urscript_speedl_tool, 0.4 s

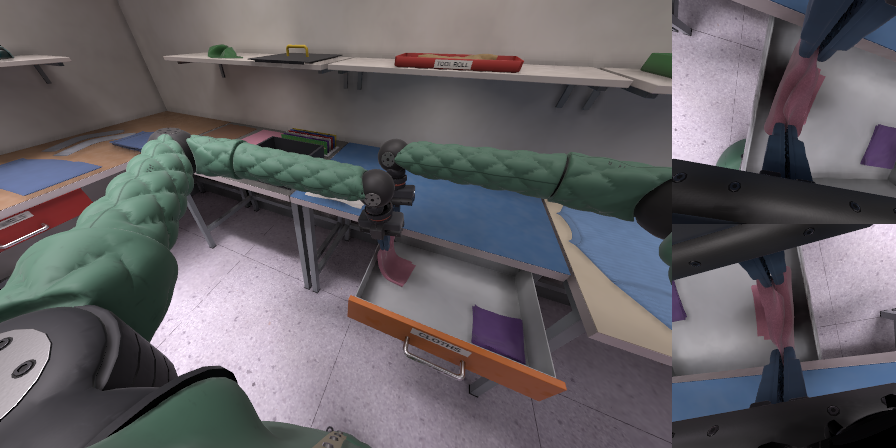R 184 463 537, 12 97 -23, -88 21 42, 3. L 143 480 456, 25 97 5, 89 -21 -41, 2. Base. Camera 1260, 0 66 75, 100 0 0

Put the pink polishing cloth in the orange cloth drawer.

speedl(in_tool([-0.001, 0.006, 0.018, -0.10, -0.04, 0.02]), a=5) # right
rq_move(246) # right
speedl(in_tool([-0.003, -0.010, 0.019, 0.08, 0.08, 0.05]), a=5) # left
rq_move(255) # left
set_base([0.000, 0.000, 0.000])
